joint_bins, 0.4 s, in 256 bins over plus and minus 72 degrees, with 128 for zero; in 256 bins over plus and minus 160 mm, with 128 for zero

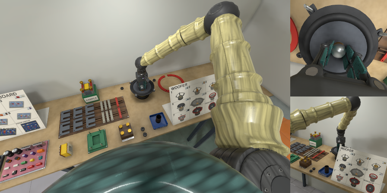R joints 107 31 37 93 -74 -46 48, 780 -227 100, 1 0 -100, -2 100 0, 39. Torso joints 786. Base. Head -19 52. Camera 122 -25 847, 58 -20 -79, -33 -94 0

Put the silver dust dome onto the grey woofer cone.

128 128 128 128 128 128 128 81 128 128 128 128 128 128
